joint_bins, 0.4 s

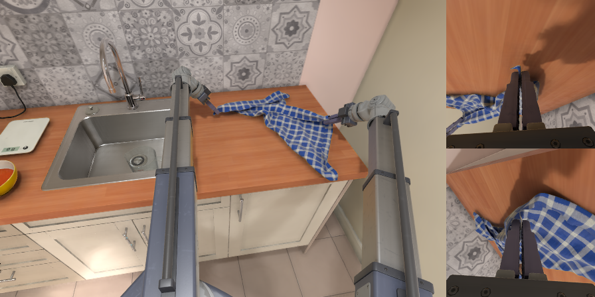R joints -13 209 211 36 -65 -113, 917 162 973, 28 62 -73, -80 -27 -54, 3. L joints 42 177 177 34 -83 -68, 719 597 951, 46 -33 -82, 44 89 -12, 3. Torso joints 659. Camera 26 50 1611, 56 41 -72, 59 -81 0

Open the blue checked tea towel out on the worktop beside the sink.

136 121 121 155 134 162 0 138 121 121 163 119 161 15 128
